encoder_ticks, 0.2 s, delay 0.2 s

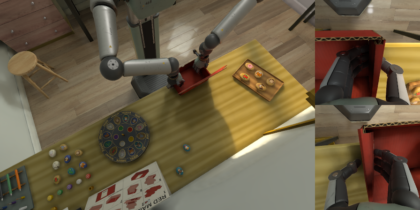R joints 76 27 -106 105 -61 -14 73, 424 -44 27, -1 18 -98, -3 98 19, 29, tips 0 -24 143, 23 23 146, 0 23 146, -23 23 146. L joints 86 30 -121 112 -64 -17 76, 407 165 17, 1 7 -100, 6 100 7, 4, tips 0 19 145, 23 -4 144, 0 -2 144, -23 0 144. Torso joints 774. Base. Camera 804 -359 976, -31 13 -94, 49 87 -4
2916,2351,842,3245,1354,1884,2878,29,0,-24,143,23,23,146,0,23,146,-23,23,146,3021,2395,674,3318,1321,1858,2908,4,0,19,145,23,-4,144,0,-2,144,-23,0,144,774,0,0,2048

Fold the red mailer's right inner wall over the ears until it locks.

2906,2391,849,3259,1392,1892,2840,8,0,-16,142,23,15,145,0,15,145,-23,15,145,3007,2393,666,3304,1334,1851,2893,0,0,-3,135,23,2,142,0,6,141,-23,5,142,772,0,0,2048
